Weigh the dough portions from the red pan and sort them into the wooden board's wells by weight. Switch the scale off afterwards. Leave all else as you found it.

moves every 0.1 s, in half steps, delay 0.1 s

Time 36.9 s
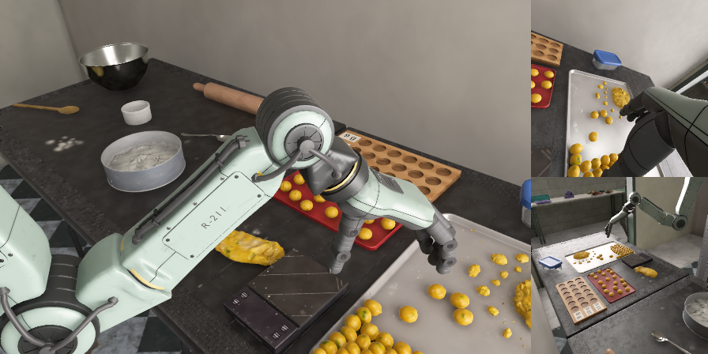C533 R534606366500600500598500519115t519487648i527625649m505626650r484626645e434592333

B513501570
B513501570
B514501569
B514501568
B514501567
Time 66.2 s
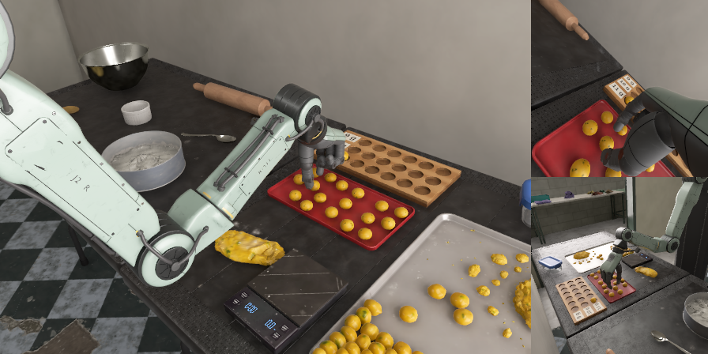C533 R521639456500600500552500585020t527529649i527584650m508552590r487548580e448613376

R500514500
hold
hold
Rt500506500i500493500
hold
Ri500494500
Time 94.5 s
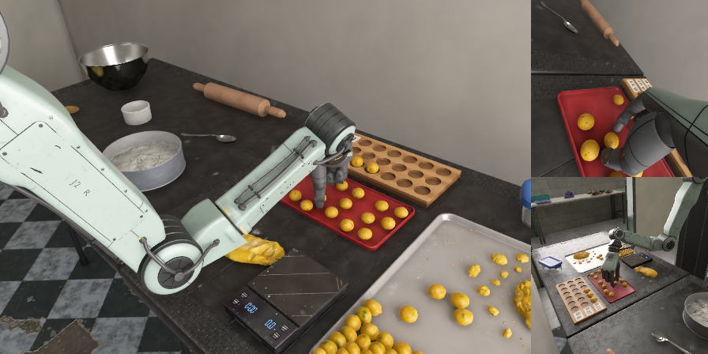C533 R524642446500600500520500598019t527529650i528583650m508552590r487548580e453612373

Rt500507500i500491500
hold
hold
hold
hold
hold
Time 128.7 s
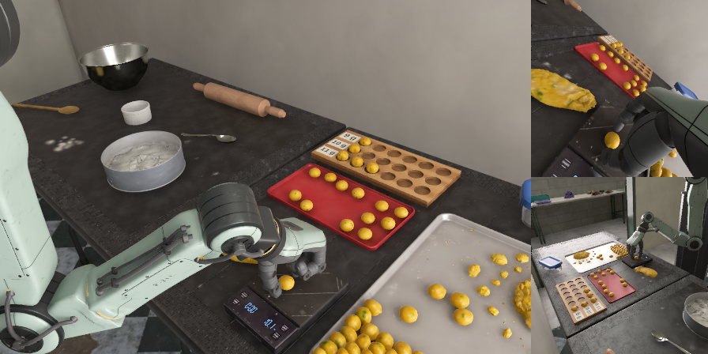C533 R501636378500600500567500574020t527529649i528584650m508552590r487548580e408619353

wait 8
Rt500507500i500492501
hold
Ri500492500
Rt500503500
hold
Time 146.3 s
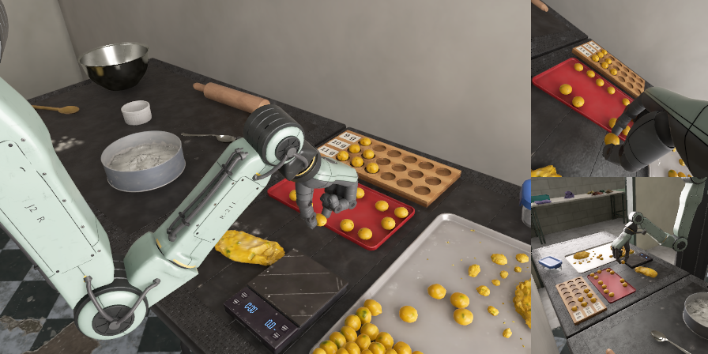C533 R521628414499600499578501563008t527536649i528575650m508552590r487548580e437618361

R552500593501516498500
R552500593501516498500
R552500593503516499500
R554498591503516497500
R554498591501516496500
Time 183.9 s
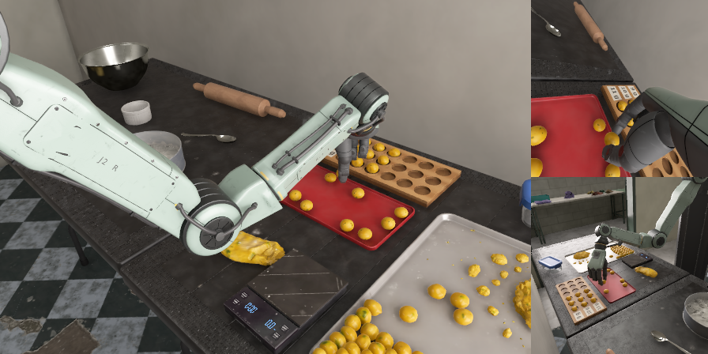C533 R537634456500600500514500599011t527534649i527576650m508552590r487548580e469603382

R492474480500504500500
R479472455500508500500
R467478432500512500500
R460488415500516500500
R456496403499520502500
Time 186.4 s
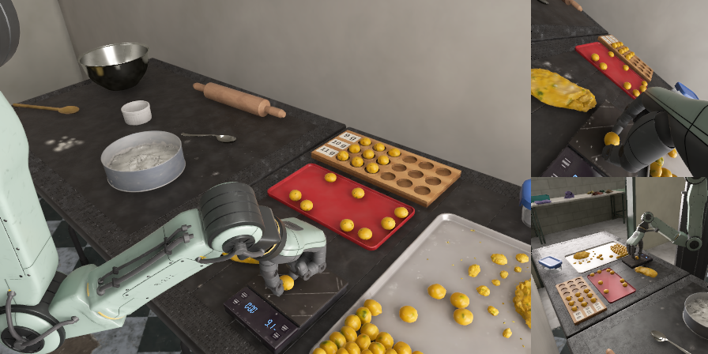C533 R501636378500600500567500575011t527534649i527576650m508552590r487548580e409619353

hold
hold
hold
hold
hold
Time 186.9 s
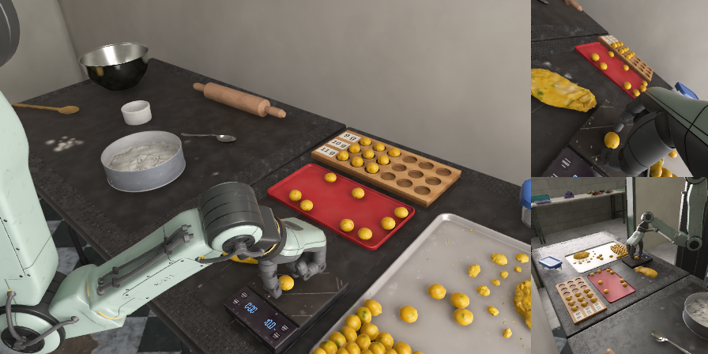C533 R501636378500600500567500575020t527529649i528583650m508552590r487548580e409619353

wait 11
Rt500508500i500491500
hold
hold
hold
hold
hold
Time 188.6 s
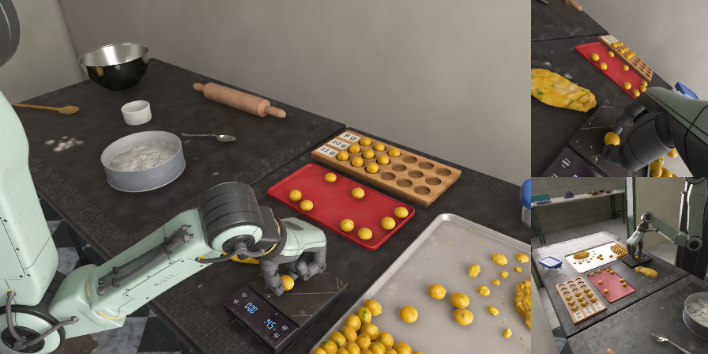C533 R501636378500600500567500575009t527536650i528575650m508552590r487548580e409619353

hold
hold
hold
R500482500
R500464500
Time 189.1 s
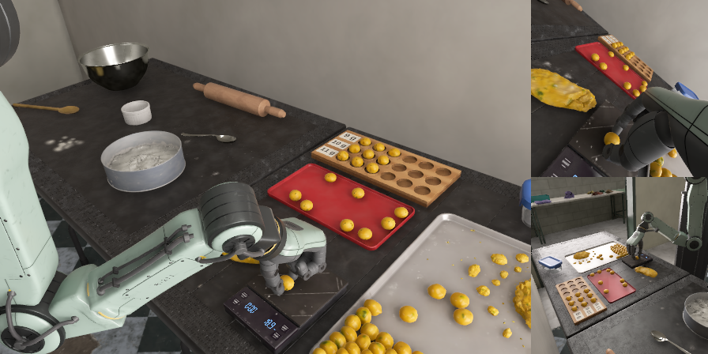C533 R501636378499600500567500575009t527536650i528575650m508552590r487548580e409619353

R500460500
R500466500
R500480500
hold
hold
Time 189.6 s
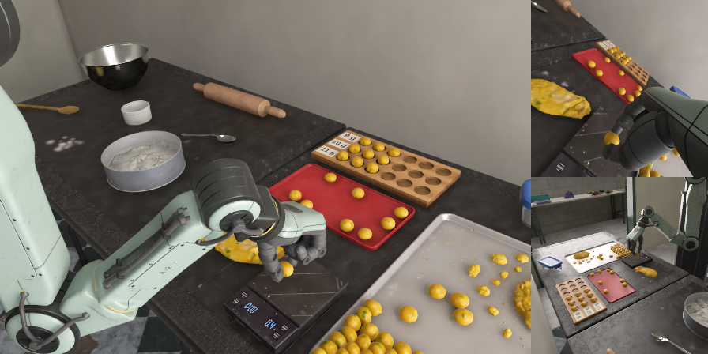C533 R501628378500600500567500575009t527536650i528575650m508552590r487548580e414619353

R511500512
R523498526
R536498545500502500500
R548498560
R557500571
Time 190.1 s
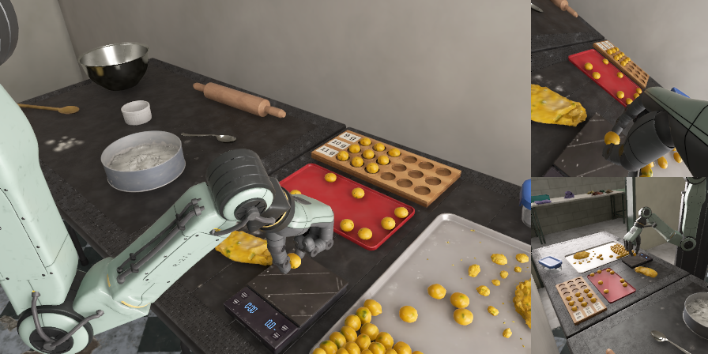C533 R507628385499600500567501574008t527536650i528575650m508552590r487548580e422619353

R563500577501502498500
R564498580
R564498582503502499500
R566500583503504499500
R566500583
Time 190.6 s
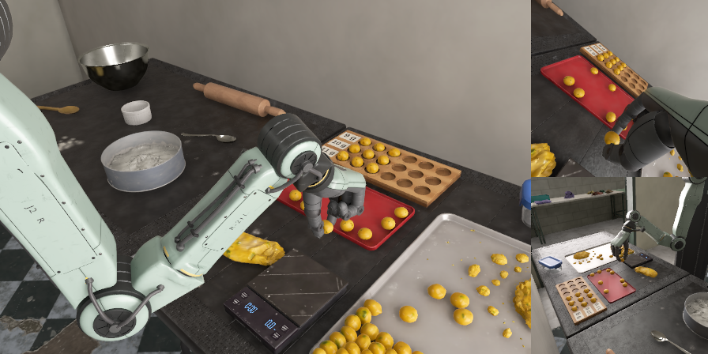C533 R524628407499600499568501573008t527536650i528575650m508552590r487548580e441617360

R564498582501502498500
R564498580501504498500
R564500580
R566500583503502497500
R566500581503504497500
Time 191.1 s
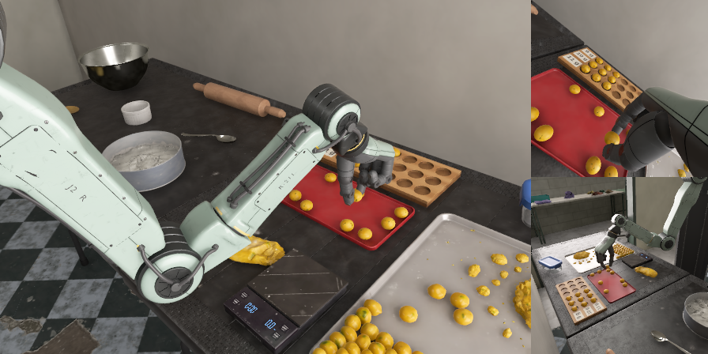C533 R542628429499600499570501571008t527536650i528575650m508552590r487548580e459610373

R564498580
R564498580501502498500
R566500581501504498500
R566502581
R563504577
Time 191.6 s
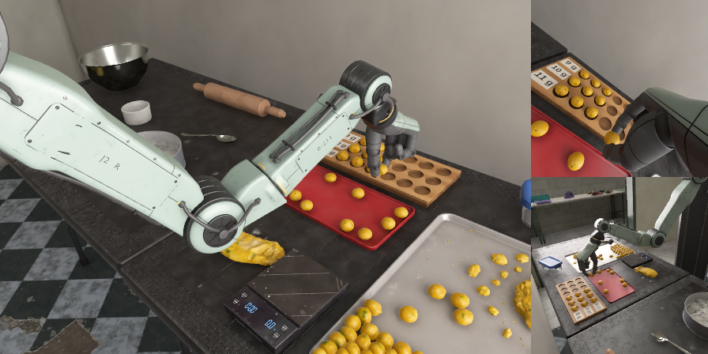C533 R560628452499600499572502569008t527536650i528575650m508552590r487548580e475597387

R557510569503502497500
R548520558
R533534540501502498500
R518542521501502498500
R508538507
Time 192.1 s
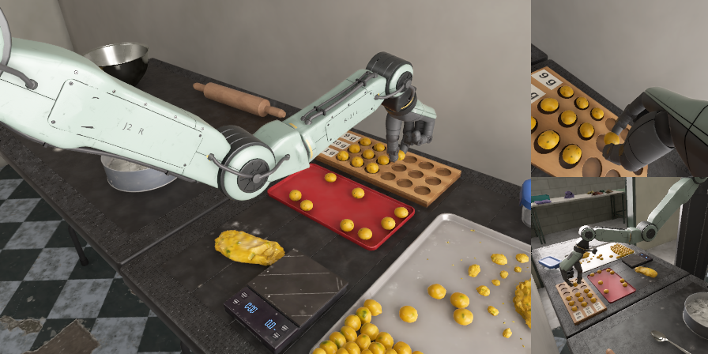C533 R573634468499600499573502568008t527536650i528575650m508552590r487548580e484585396

R503530499
R501516498
hold
R500500500
hold
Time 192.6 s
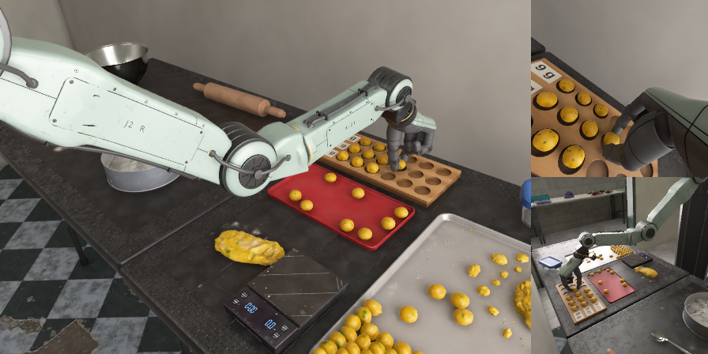C533 R573639468500600500573500568008t527536650i528575650m508552590r487548580e483586396

Rt500496500i500504500
Rt500493500i500508500
Ri500508500
hold
hold
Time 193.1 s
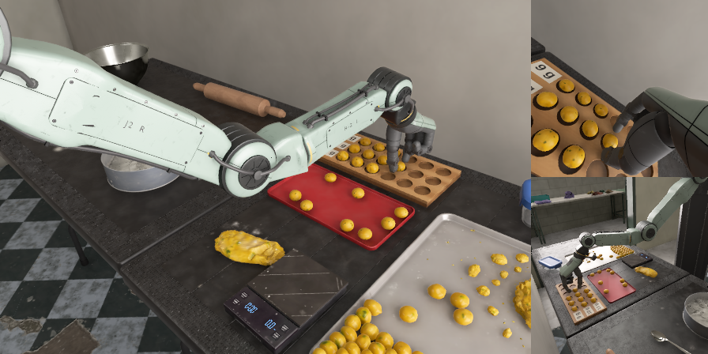C533 R573639468500600500573500568019t527529650i528583650m508552590r487548580e483586396

hold
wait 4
R500486500
R499470497500502500500
R485456489500510500500
R468454477500518500500
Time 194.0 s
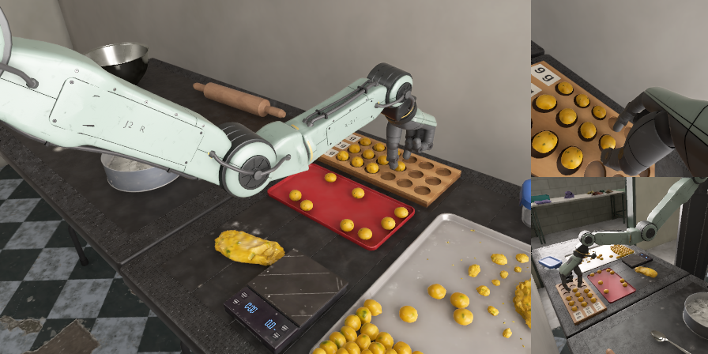C533 R573634468500600500575500567020t527529650i528583650m508552590r487548580e482587395

R453464464500526500500
R443480456500530500500
R440494453497532501500
R440500453497534501500
R439504455499534502500
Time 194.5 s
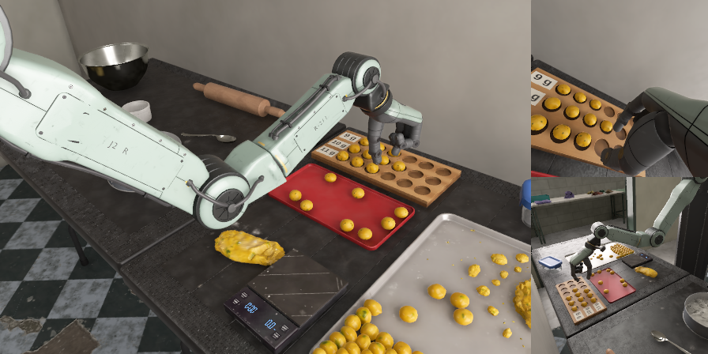C533 R559627457501600501590499545020t527529650i528583650m508552590r487548580e467601389

R439510455499532502500
R446520459497528501500
R457530465497524501500
R473532479497516501500
R488528492497508501500
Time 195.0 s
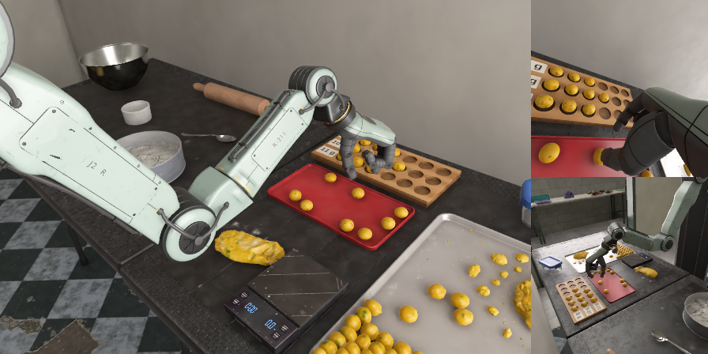C533 R545632446501600501598499519020t527529650i528583650m508552590r487548580e455609383

R496516499499504502500
R498506499
hold
hold
R498514499
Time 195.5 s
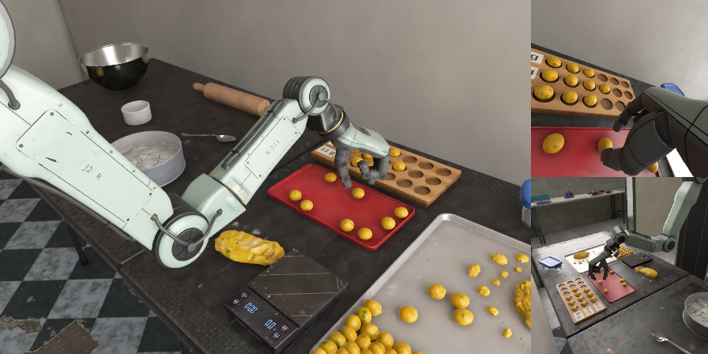C533 R544635446500600500599500517020t527529650i528583650m508552590r487548580e455609383

R499530497
R499534497
R498526499
R500514500
hold
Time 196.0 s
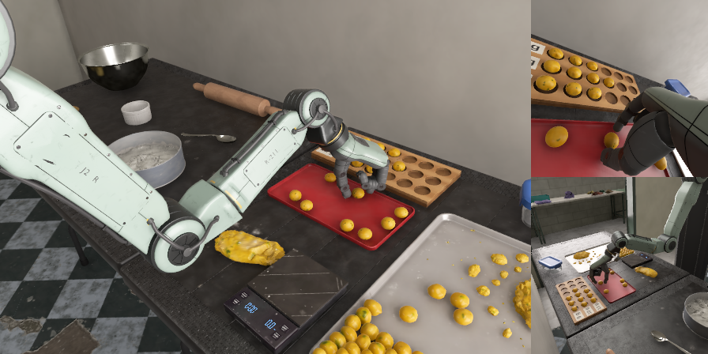C533 R543642445500600500599500517020t527529650i528583650m508552590r487548580e453610381

R500500500
hold
Rt500506500i500493500
hold
hold
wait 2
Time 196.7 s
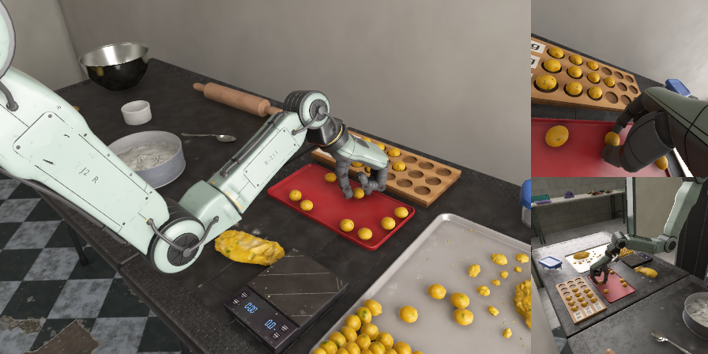C533 R543642445500600500599500517011t527534650i528577650m508552590r487548580e453610381

hold
hold
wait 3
R500482500
R500464500
R500460500
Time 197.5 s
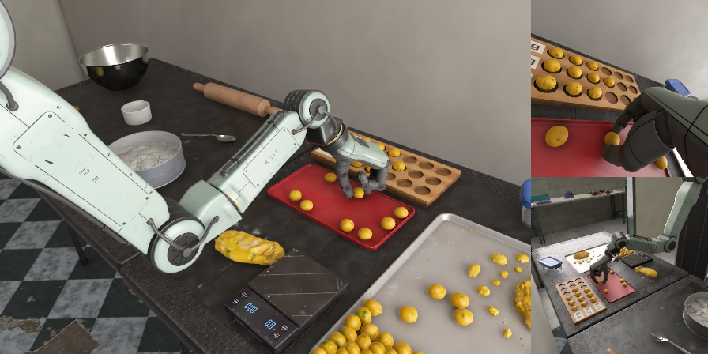C533 R544639445500600500599500517011t527534650i528577650m508552590r487548580e454610382

R500466500
R500480500
hold
hold
R496488494500498500500
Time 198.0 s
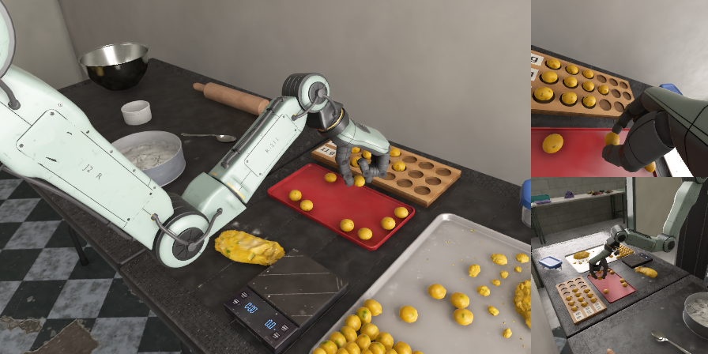C533 R543634445500600500599500517011t527534650i528577650m508552590r487548580e455609383

R490476484500494500500
R478474463500490500500
R464478442500488500500
R453486426500482500500
R448494416497478501500
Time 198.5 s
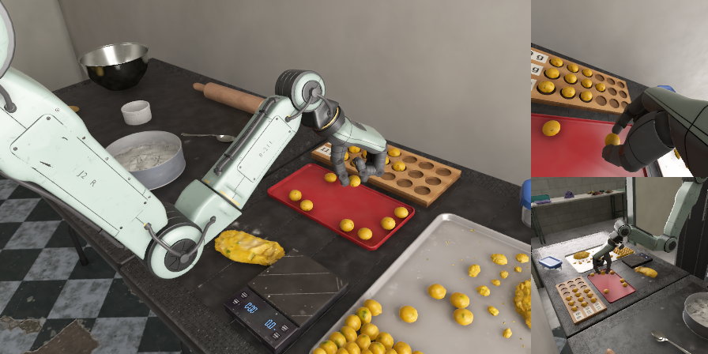C533 R537628436501600501597499525011t527535650i528577650m508552590r487548580e449613374

R446500413497476501500
R445502412499474502500
R445502412499472502500
R445500412499472502500
R445500412499474502500
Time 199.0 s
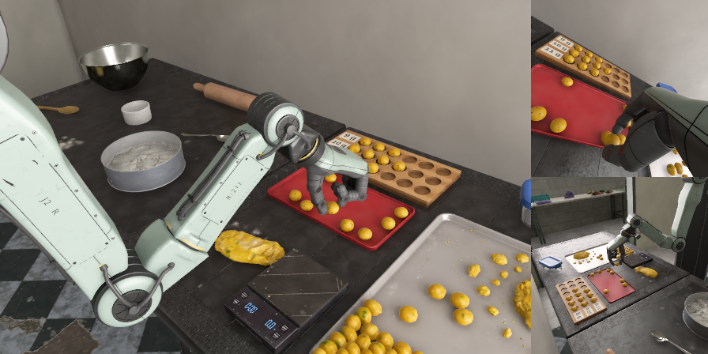C533 R522627412501600500588499548011t527535650i528577650m508552590r487548580e433618359

R446502413499474502500
R446502413499474502500
R446504413497476501500
R452510421497480501500
R459518434499482502500
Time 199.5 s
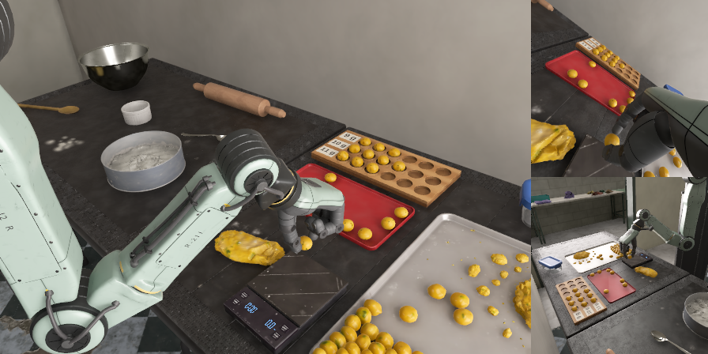C533 R508628388501600500574499567011t527535650i528577650m508552590r487548580e417619353

R468528450499486502500
R478534465497492501500
R490532480497494501500
R496526492
R501514498
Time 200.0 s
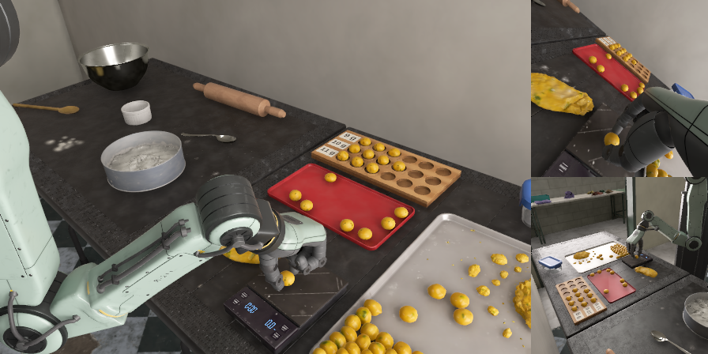C533 R501635378500600500567500574011t527535650i528577650m508552590r487548580e409619353

R500504500
hold
hold
Rt500494500i500507500
hold
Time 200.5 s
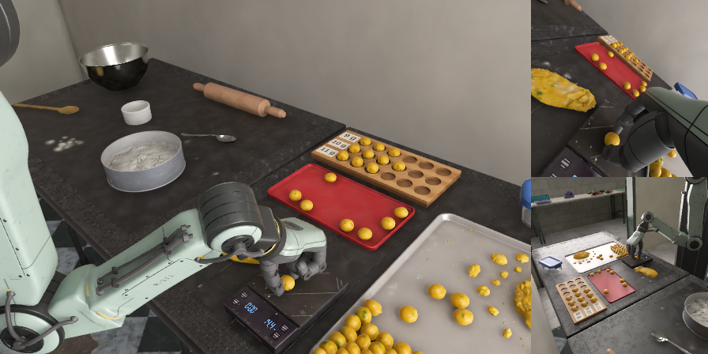C533 R501636378500600500567500574011t527534650i528577650m508552590r487548580e408619353

hold
hold
hold
hold
hold
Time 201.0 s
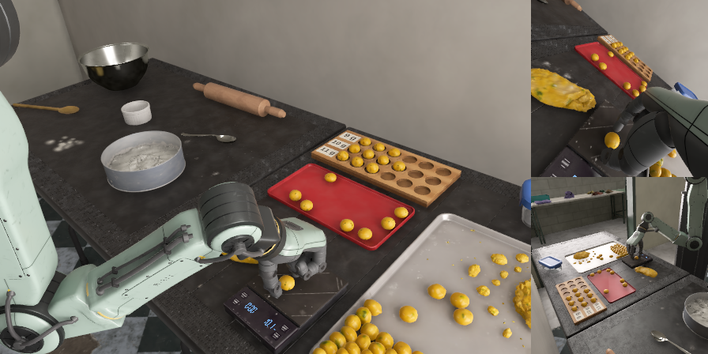C533 R501636378500600500567500574020t527529650i528583650m508552590r487548580e408619353

hold
hold
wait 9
Rt500508500i500491500
hold
hold
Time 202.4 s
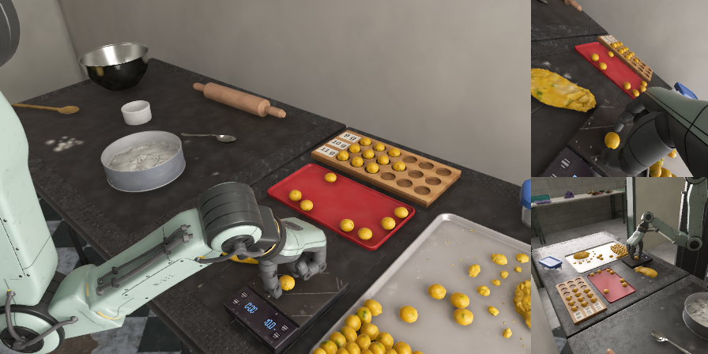C533 R501636378500600500567500574014t527532650i528579651m508552590r487548580e408619353

hold
hold
hold
hold
hold
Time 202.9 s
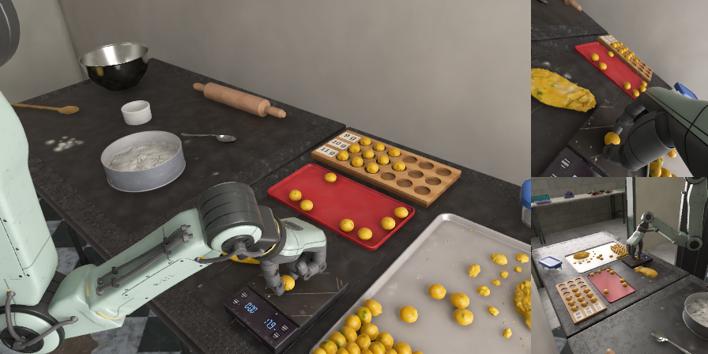C533 R501636378500600500567500574009t527536650i528575650m508552590r487548580e408619353

hold
R500482500
R500464500
R500460500
R500468500
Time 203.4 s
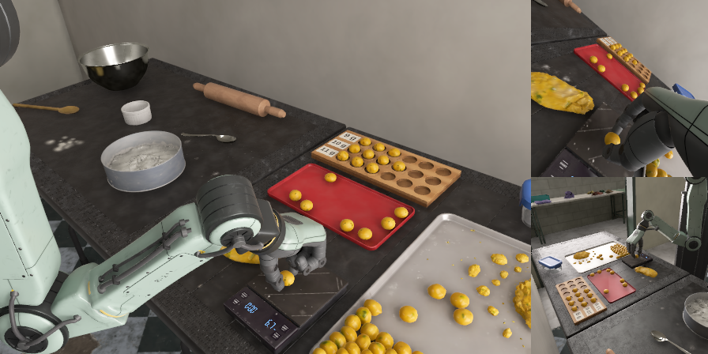C533 R501631378500600500567500574009t527536650i528575650m508552590r487548580e412619353

R500482500
R500494500
hold
hold
R511498512
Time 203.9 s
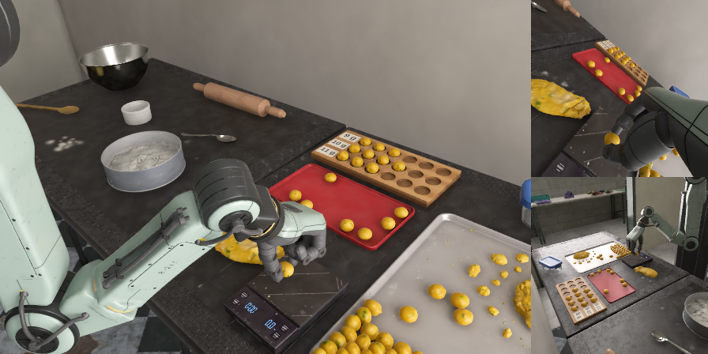C533 R501628378500600500567500574009t527536650i528575650m508552590r487548580e414619353

R524498525
R539498540
R554498553
R563500565500502500500
R569500571
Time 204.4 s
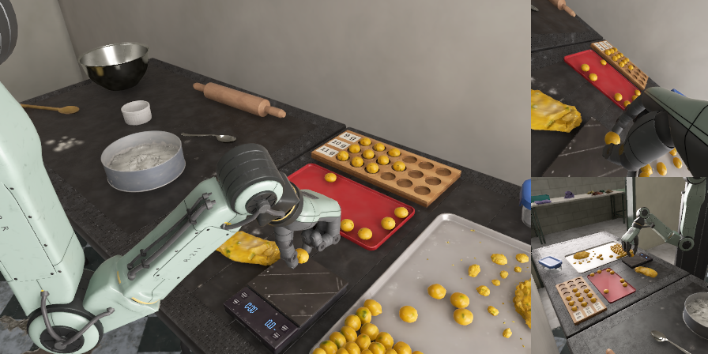C533 R511628388500600499567501574009t527536650i528575650m508552590r487548580e427619354

R572498574
R572498576503502499500
R572500576
R571500574501502498500
R571500574501502498500
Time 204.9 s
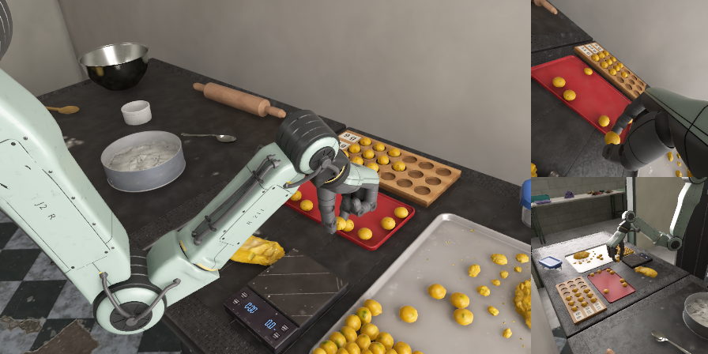C533 R531628408499600499568501573008t527536650i528575650m508552590r487548580e447615362

R572498574
R572498574503502499500
R572500574503504499500
R572500574
R571500574501502496500
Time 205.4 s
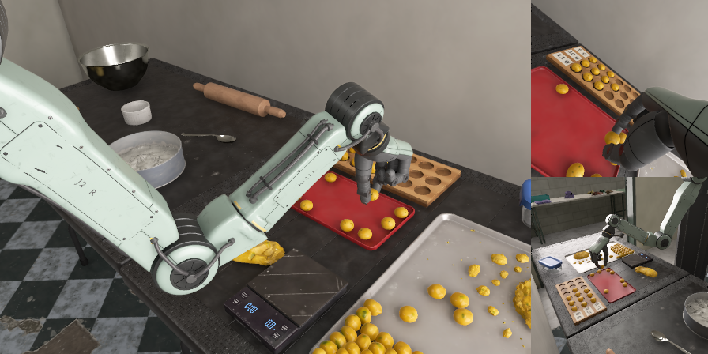C533 R551628429498600499570501572008t527536650i528575650m508552590r487548580e466607374

R571500574501502496500
R571500574
R571500572501502498500
R568502569
R562510562503502497500
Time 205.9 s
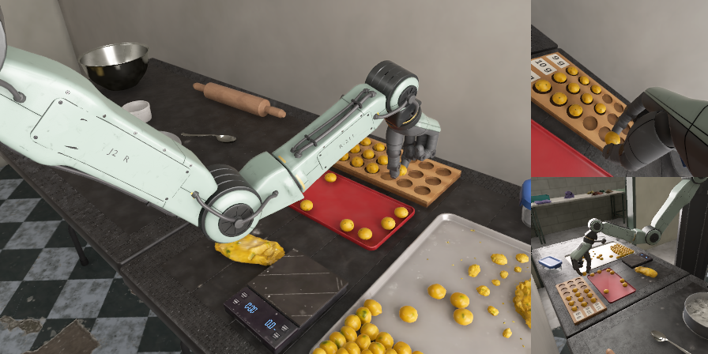C533 R570628450499600499570502571008t527536650i528575650m508552590r487548580e482592387

R554520553
R538532538
R521542519501502498500
R509540505
R504530499
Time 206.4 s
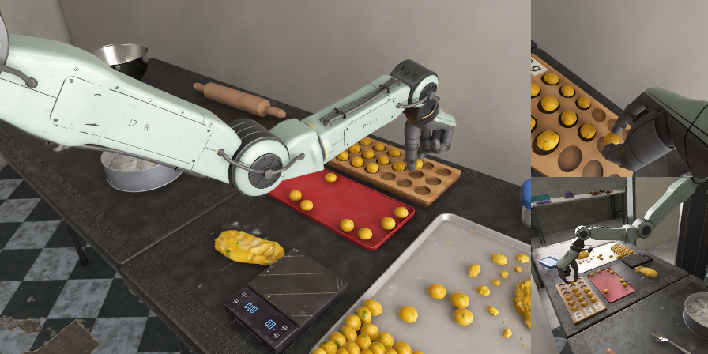C533 R581636461499600499571501570008t527536650i528575650m508552590r487548580e489582393

R501518498
R499506497501500498500
hold
R500500500
Rt500494499i499508499
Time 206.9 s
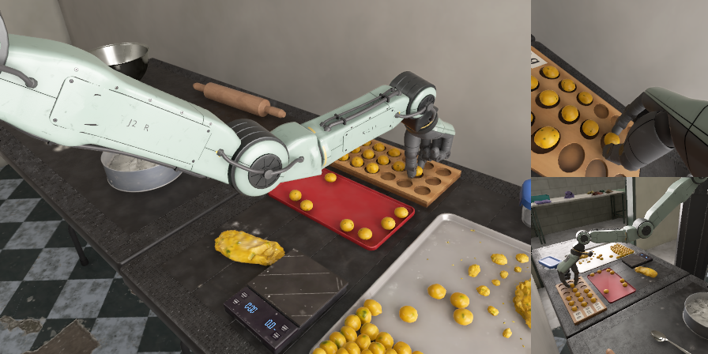C533 R581639460500600500571500570008t527536650i528575650m508552590r487548580e488583392

Rt500493499
Ri500507500
hold
hold
hold
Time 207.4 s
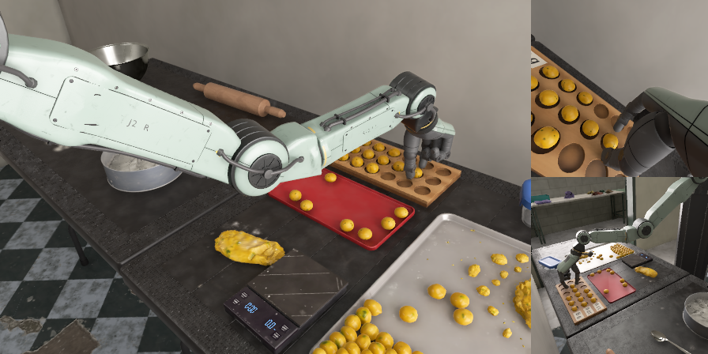C533 R581639460500600500571500570019t527529649i527583650m508552590r487548580e488583392

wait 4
R500484500
R496466499500502500500
R478458495500508500500
R458456493500516500500
R440466491500524500500
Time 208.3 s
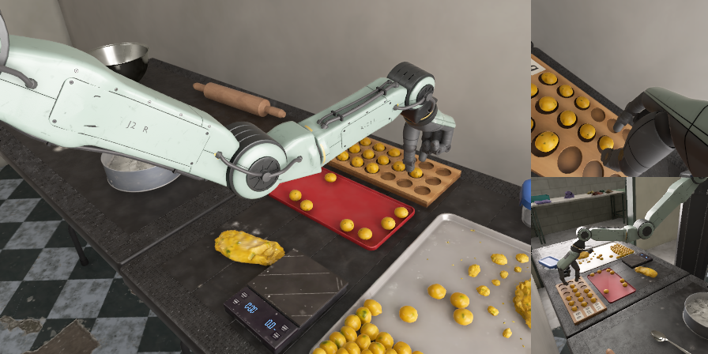C533 R578632460500600500574500567019t527529649i527583650m508552590r487548580e484588392

R424482488499528502500
R415494485499532502500
R413498484497534501500
R413500484497536501500
R416500487499538502500
